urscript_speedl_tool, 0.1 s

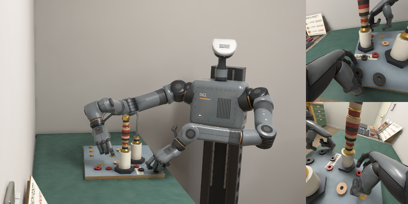R -164 572 1758, 35 93 9, 11 6 -99, 22, tips 17 19 108, 26 73 109, 6 44 74, -13 40 66. L 44 618 1717, -22 90 37, 78 -7 63, 28, tips 17 -16 108, 27 -77 109, 6 -44 75, -13 -40 67. Camera 648, 1 18 98, 100 -4 0

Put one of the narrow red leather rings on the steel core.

speedl(in_tool([-0.060, 0.088, 0.112, 0.00, -0.06, -0.03]), a=5) # right
rq_move(196) # right
set_thumb([0.000, 0.000, 0.000]) # right
set_index([0.000, 0.000, 0.000]) # right
set_middle([0.000, 0.000, 0.000]) # right
set_ring([0.000, 0.000, 0.000]) # right
speedl(in_tool([0.000, 0.000, 0.000, 0.00, 0.00, 0.00]), a=5) # left
rq_move(181) # left
set_thumb([0.000, 0.000, 0.000]) # left
set_index([0.000, 0.000, 0.000]) # left
set_middle([0.000, 0.000, 0.000]) # left
set_ring([0.000, 0.000, 0.000]) # left
